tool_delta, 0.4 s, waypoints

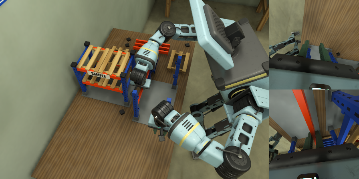R 4 1048 752, 10 94 33, -95 0 30, 11. L 83 966 418, 0 100 -1, -95 0 30, 35. Base. Camera 1198, -4 82 57, 100 4 0

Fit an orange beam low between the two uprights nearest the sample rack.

R500500500500500500514 L500500500 B500500500
